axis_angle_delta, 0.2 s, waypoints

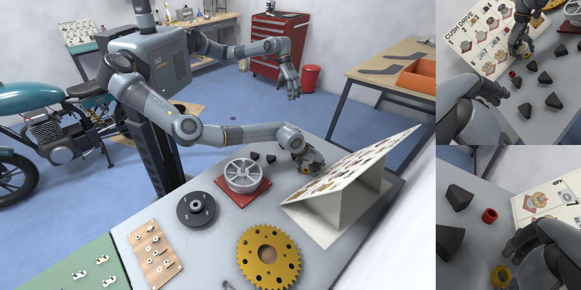R 712 35 23, 3 2 -100, 82 57 3, 44, tips 17 17 124, 26 77 125, 6 77 124, -13 40 67. L 519 346 185, 0 0 -100, -76 65 0, 96, tips 17 13 122, 29 -106 123, 6 -107 125, -18 -107 121. Base. Camera 689 -622 668, -39 65 -66, 88 47 -6

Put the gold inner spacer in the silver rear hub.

right position: 0.0 0.0 -0.4; rotation: -0.68 -0.44 -0.58 0.1; gripper: 4.3; thumb: 0.0 0.0 0.0; index: 0.0 0.0 0.0; middle: 0.0 0.0 0.0; ring: 0.0 0.0 -0.1
base: 0.0 0.0 0.0
